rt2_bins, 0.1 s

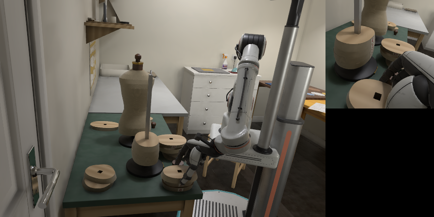R 295 422 65, 41 12 -90, 38 -92 5, 59, tips 22 11 177, 21 121 178, 9 62 94, -14 58 84, -31 58 75. Base. Camera 232 1267 608, 17 -93 -32, -97 -21 8

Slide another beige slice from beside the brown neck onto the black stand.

0 128 128 129 128 128 128 172 128 128 128 128 128 128 128 128 127 128 128 127 128 128 127 128 128 128
